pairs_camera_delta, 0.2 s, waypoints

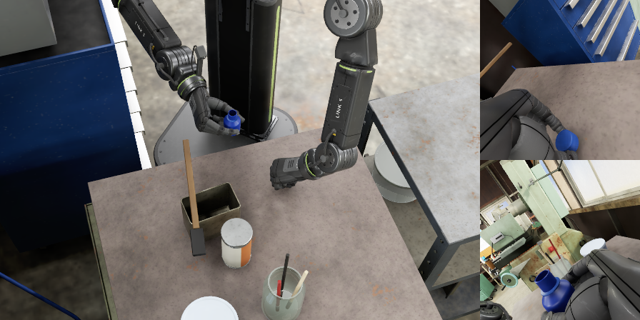R -8 -71 1306, 91 40 7, -31 79 -54, 12, tips 13 21 104, 14 53 105, 5 39 51, -9 36 47, -19 35 42. L 99 52 1460, -6 53 84, 97 22 -8, 11, tips 12 -23 105, 13 -55 106, 5 -37 55, -8 -35 49, -18 -34 45. Camera 1349, 1 -56 -83

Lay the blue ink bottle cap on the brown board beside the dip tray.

R: position x=+0 y=+0 z=+0 grip=-12 thumb thumb_x=-1 thumb_y=+15 thumb_z=-5 index index_x=+1 index_y=-9 index_z=-3 middle middle_x=+0 middle_y=-1 middle_z=+1 ring ring_x=+0 ring_y=+0 ring_z=+1 little little_x=+0 little_y=+0 little_z=+0 | L: position x=+0 y=+0 z=+1 grip=+2 thumb thumb_x=+0 thumb_y=+3 thumb_z=+0 index index_x=+0 index_y=+0 index_z=+0 middle middle_x=+0 middle_y=+0 middle_z=+1 ring ring_x=+0 ring_y=-1 ring_z=-1 little little_x=+1 little_y=+0 little_z=+0
